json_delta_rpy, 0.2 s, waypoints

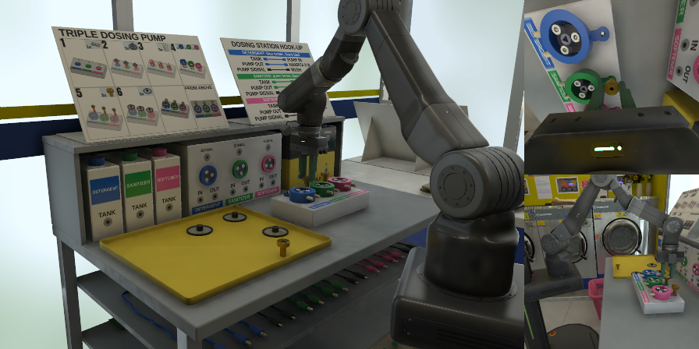R 506 -412 97, 0 1 -100, 91 -42 0, 27. Base. Camera 93 826 418, 40 -88 -24, -91 -42 1

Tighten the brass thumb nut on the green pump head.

{"arm": {"position": {"x": 0.2, "y": -1.1, "z": 1.1}, "rotation": {"roll": -0.4, "pitch": 0.0, "yaw": -40.2}, "grip": 0.18}, "base": {"forward": -0.3, "left": -0.2, "turn_left": 0.0}}
